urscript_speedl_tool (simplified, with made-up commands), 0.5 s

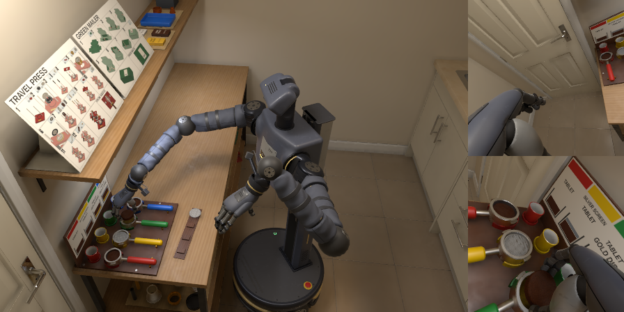R -504 1358 1143, 1 100 0, -84 0 -55, 51, tips 15 12 124, 24 78 125, 6 77 125, -10 43 56, -22 42 51. L -4 957 783, 0 100 0, 92 0 40, 96, tips 15 12 123, 21 -106 124, 4 -106 125, -13 -107 122, -28 -104 102. Base. Camera 1440, -1 66 75, 100 1 0

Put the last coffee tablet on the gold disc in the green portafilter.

right: speedl(in_tool([0.002, 0.001, 0.004, -0.01, 0.00, 0.00]), a=5)
right: rq_move(160)
right: set_thumb([0.000, 0.000, 0.000])
right: set_index([0.000, 0.000, 0.000])
right: set_middle([0.000, 0.000, 0.000])
right: set_ring([0.000, 0.000, 0.000])
right: set_little([0.000, 0.000, 0.000])
left: speedl(in_tool([0.000, 0.000, 0.000, 0.00, 0.00, 0.00]), a=5)
left: rq_move(0)
left: set_thumb([0.000, 0.000, 0.000])
left: set_index([0.000, 0.000, 0.000])
left: set_middle([0.000, 0.000, 0.000])
left: set_ring([0.000, 0.000, 0.000])
left: set_little([0.000, 0.000, 0.000])
set_base([0.000, 0.000, 0.000])
